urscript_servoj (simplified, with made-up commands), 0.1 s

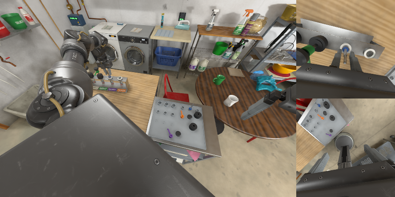R joints 157 15 -125 126 -40 45 -159, 367 -123 1359, 0 0 -100, 0 -100 0, 110. L joints 92 67 -126 40 -67 26 -78, 397 777 1030, 0 0 -100, 56 -83 0, 26. Torso joints 903. Base. Head 42 53. Camera 105 50 1591, 45 40 -80, 66 -75 0
right: servoj([2.7475, 0.2631, -2.1872, 2.1933, -0.6961, 0.7892, -2.7806])
right: rq_move(0)
left: servoj([1.6018, 1.1776, -2.1985, 0.6928, -1.1664, 0.4545, -1.3666])
left: rq_move(195)
set_torso([0.903])
set_base([0.000, 0.000, 0.0000])
set_head([0.7265, 0.9242])

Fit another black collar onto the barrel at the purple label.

right: servoj([2.7483, 0.2644, -2.1870, 2.1951, -0.6960, 0.7886, -2.7800])
left: servoj([1.6570, 1.1882, -2.2052, 0.7051, -1.2115, 0.4323, -1.3864])
set_base([0.000, 0.000, -0.0004])
